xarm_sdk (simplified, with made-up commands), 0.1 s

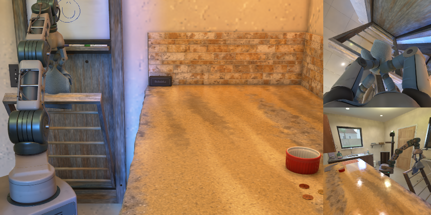R 427 476 1232, 13 19 -97, 54 -84 -9, 7, tips 0 -6 155, 20 0 125, 0 20 159, -20 0 125. Camera -441 -1071 1526, 67 69 -27, 71 -70 0
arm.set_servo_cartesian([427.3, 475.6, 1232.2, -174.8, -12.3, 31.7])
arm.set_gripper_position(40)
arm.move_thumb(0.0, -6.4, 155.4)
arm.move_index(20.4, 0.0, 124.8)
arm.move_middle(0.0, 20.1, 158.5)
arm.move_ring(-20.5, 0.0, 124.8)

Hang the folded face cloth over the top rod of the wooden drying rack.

arm.set_servo_cartesian([421.3, 470.5, 1218.9, -176.4, -8.3, 32.5])
arm.set_gripper_position(0)
arm.move_thumb(0.0, 0.1, 151.9)
arm.move_index(20.4, 0.0, 125.2)
arm.move_middle(0.0, 5.8, 151.5)
arm.move_ring(-20.4, 0.0, 125.2)
